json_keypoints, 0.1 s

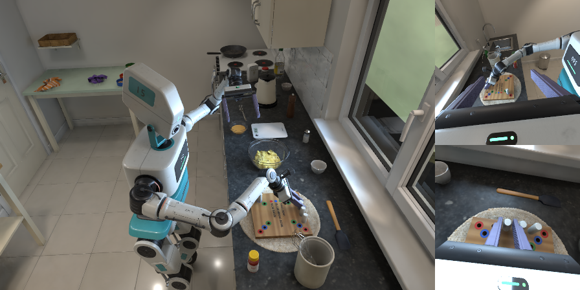R 689 12 968, 66 12 -75, 18 -98 0, 28. L 398 204 1311, 26 -87 -43, -96 -27 -4, 128. Base. Camera 477 -928 2019, -14 78 -61, 99 15 -4
{"right": {"points": [610.3, -2.0, 1058.0, 684.8, 35.5, 968.5, 693.1, -11.3, 968.4]}, "left": {"points": [366.2, 307.7, 1362.5, 326.7, 183.7, 1308.3, 469.0, 223.9, 1314.6]}, "base": [0.0, 0.0, 0.000]}

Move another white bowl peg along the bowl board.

{"right": {"points": [611.7, -1.8, 1053.3, 686.4, 35.9, 964.0, 694.8, -10.9, 963.9]}, "left": {"points": [366.0, 307.6, 1362.7, 326.4, 183.5, 1308.5, 468.7, 223.7, 1314.8]}, "base": [-0.3, 0.0, 0.000]}
